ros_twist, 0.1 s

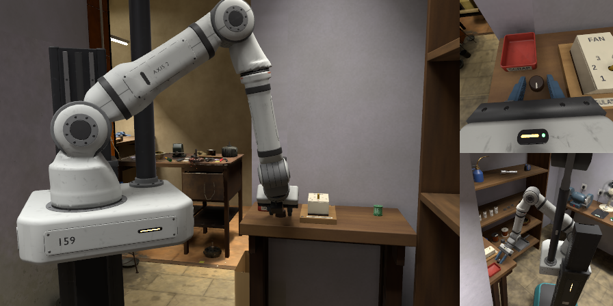R -34 533 15, -62 44 -65, 58 81 0, 44. Base. Camera 916 -9 323, -92 37 -12, 37 93 -1

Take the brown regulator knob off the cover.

twist: {linear: {x: 0.023, y: -0.020, z: 0.062}, angular: {x: 0.00, y: 0.00, z: 0.00}}
gripper: {position: 0.044}
cmd_vel: {linear: {x: 0.000, y: 0.000}, angular: {z: 0.00}}
